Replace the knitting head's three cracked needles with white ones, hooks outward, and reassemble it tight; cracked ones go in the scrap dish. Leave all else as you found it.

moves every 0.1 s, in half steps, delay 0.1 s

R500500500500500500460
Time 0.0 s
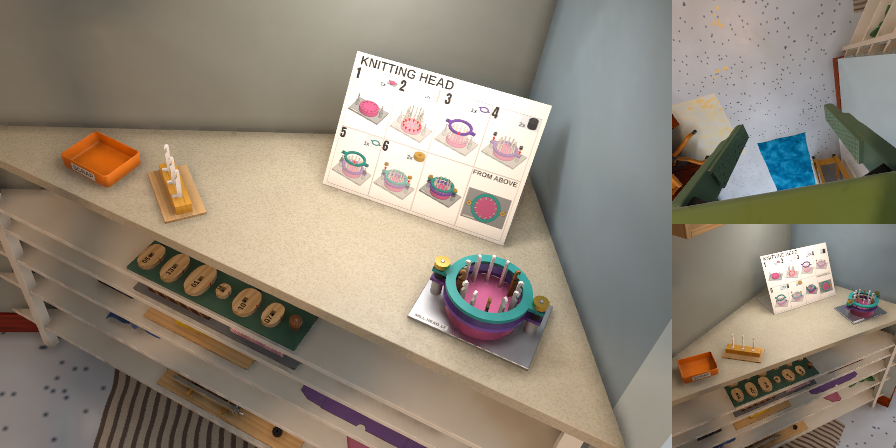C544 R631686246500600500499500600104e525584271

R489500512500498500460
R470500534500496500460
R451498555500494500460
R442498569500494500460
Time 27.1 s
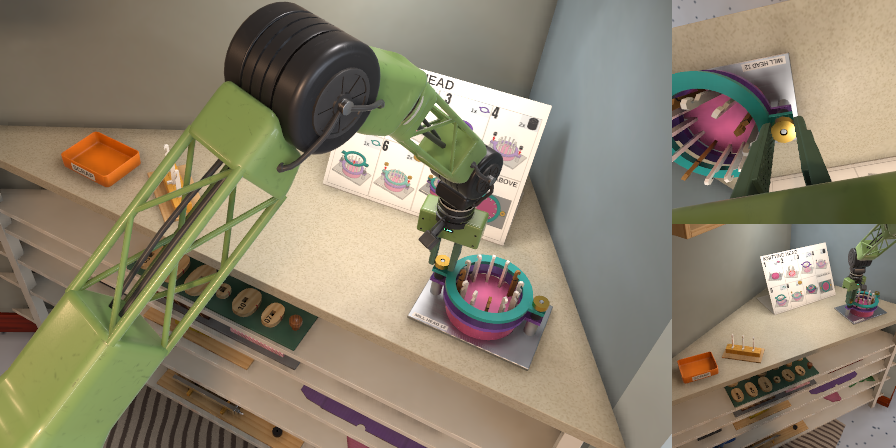C544 R562732461500600500406500533026e497594400

R499498497498420499500
R499498497498420499500
R502498496500418500500
R502498496500418500500
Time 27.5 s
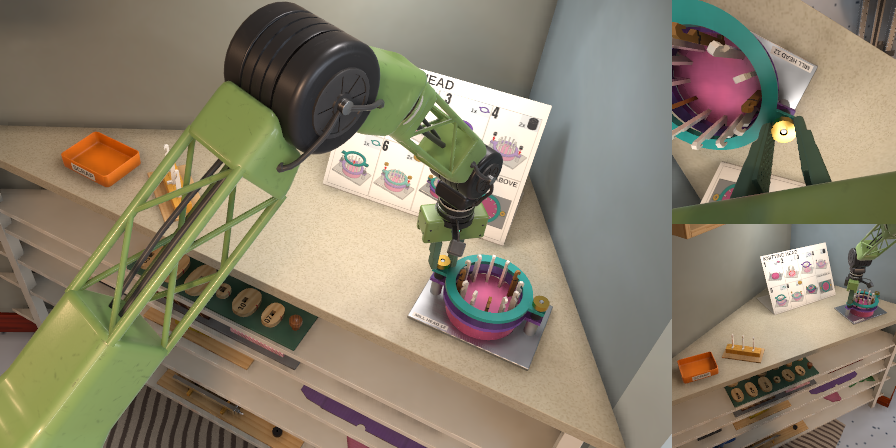C544 R561732461500600500404500473026e497594400

R502498496498420499500
R501498498498420499500
R501498498500418500500
R502498496500418500500
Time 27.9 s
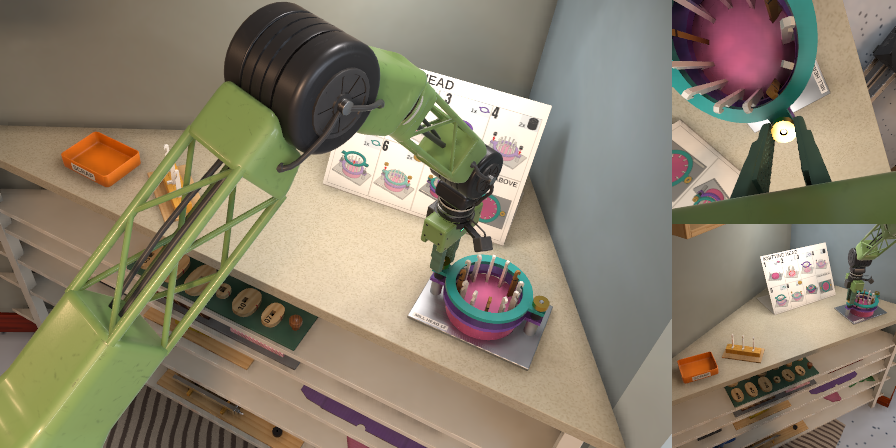C544 R561732460500600500437500423026e497594400

R502498496499420497500
R504498497501420498500
R503498499500418500500
R503498499500418500500
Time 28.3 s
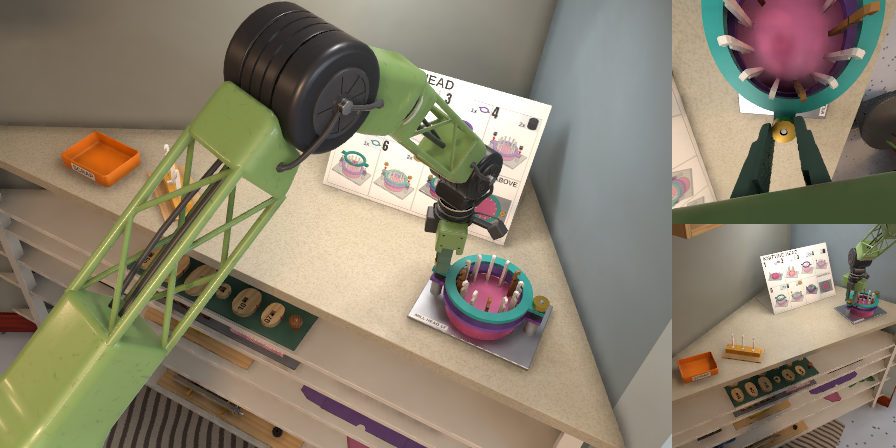C544 R561731460500600500493500400026e497594400

R503498499500420500500
R503500499501426498500
R503500499501452498500
hold
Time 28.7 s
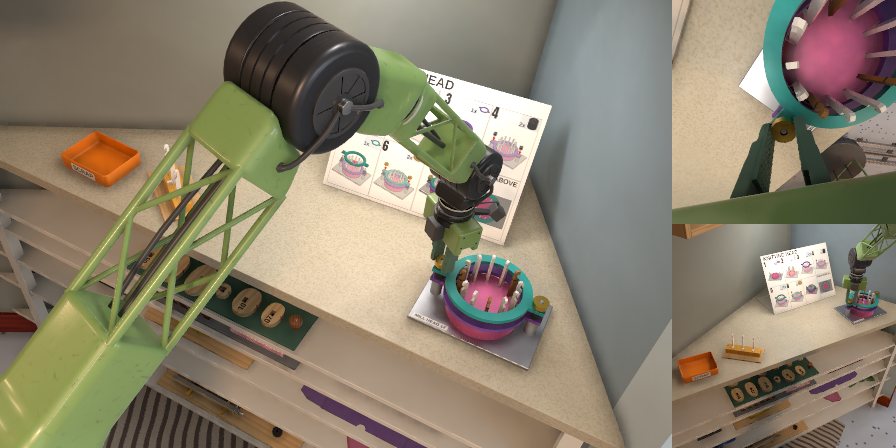C544 R561731460500600500547500412026e497594400

hold
hold
R503500499500500500510
R503500499500500500508
hold
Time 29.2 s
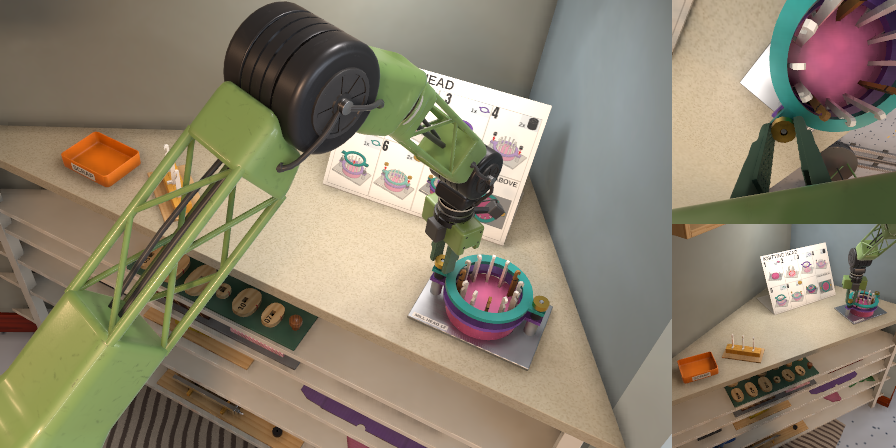C544 R561731460500600500550500414026e497594400

hold
R500500500500520500500
R500500500500552500500
R500500500500574500500
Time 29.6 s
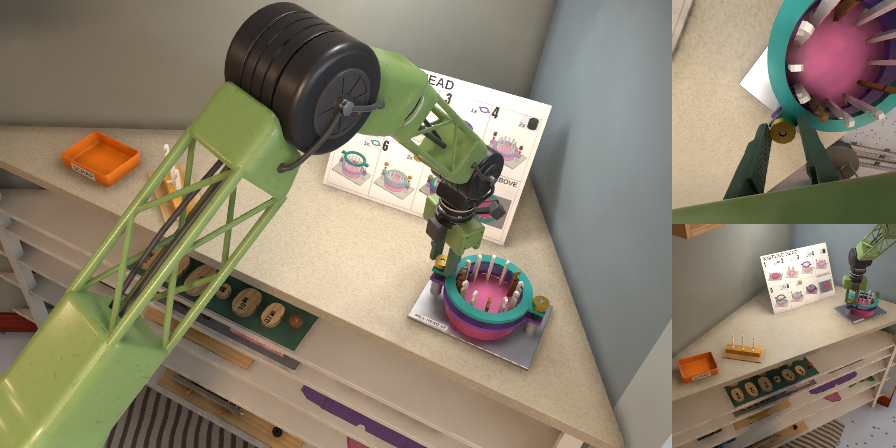C544 R562731460500600500545500411034e497594400

R500500500500580500500
R500500500500582500500
R500500500500582500500
R500500500500580500500
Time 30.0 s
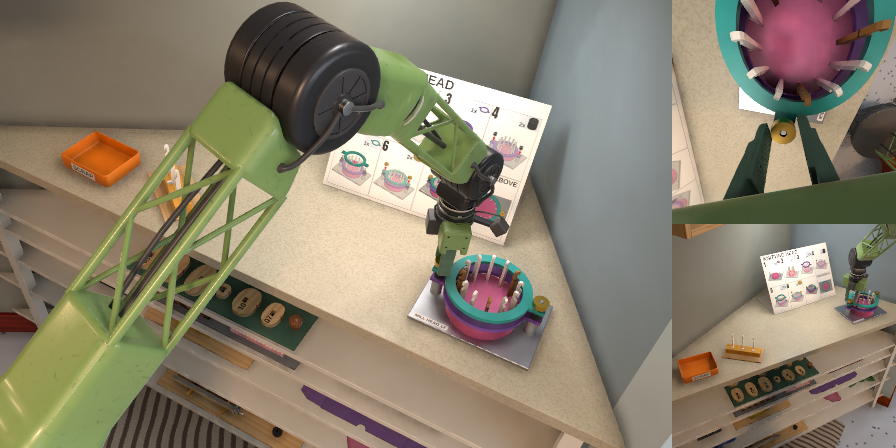C544 R562731460500600500489500401034e497594400

R500500500500580500500
R500500500500582500500
R500500500500582500500
R500500500500580500500
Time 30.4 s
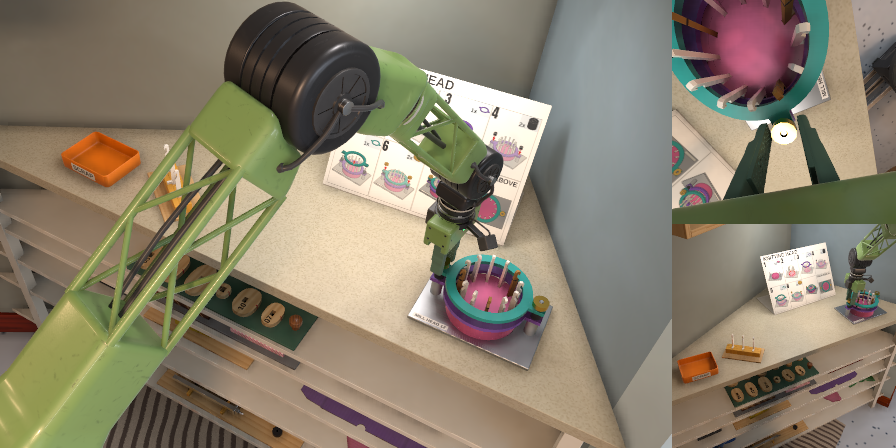C544 R562731460500600500434500425034e497594400

R500500500500580500500
R500500500500580500500
R500500500500580500500
R500500500500582500500
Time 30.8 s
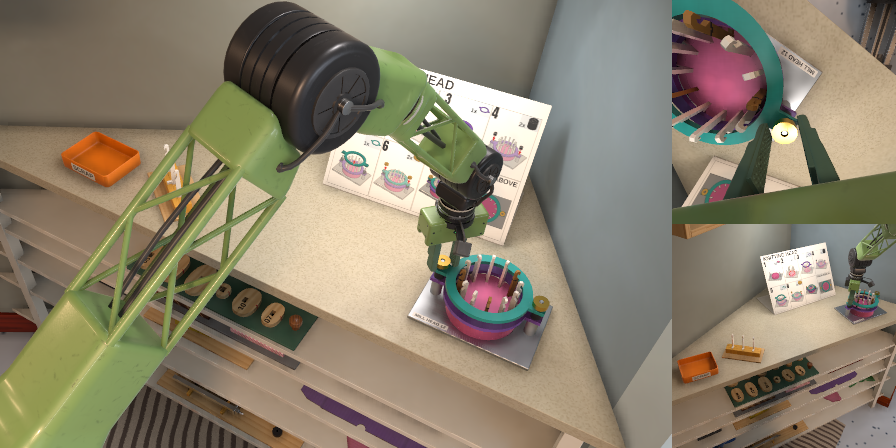C544 R562731460500600500403500477034e497594400

R500500500500582500500
R500500500500580500500
R500500500500580500500
R500500500502582501500
